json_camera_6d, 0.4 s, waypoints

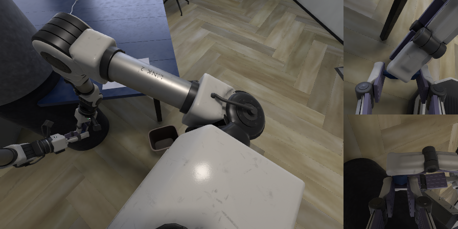R -441 72 696, -51 67 54, -53 25 -81, 16. L -444 95 705, 53 -25 81, 85 19 -50, 41. Camera 1379, 0 -48 -88
{"right": {"position": [-0.441, 0.072, 0.696], "rotation": [0.676, 0.702, -0.224, -0.531, 0.254, -0.808], "gripper": 0.016}, "left": {"position": [-0.444, 0.095, 0.705], "rotation": [0.026, -0.950, -0.312, 0.849, 0.186, -0.495], "gripper": 0.041}}

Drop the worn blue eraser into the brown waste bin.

{"right": {"position": [-0.441, 0.072, 0.696], "rotation": [0.673, 0.706, -0.222, -0.532, 0.254, -0.808], "gripper": 0.033}, "left": {"position": [-0.443, 0.094, 0.706], "rotation": [0.026, -0.948, -0.317, 0.848, 0.188, -0.495], "gripper": 0.035}}
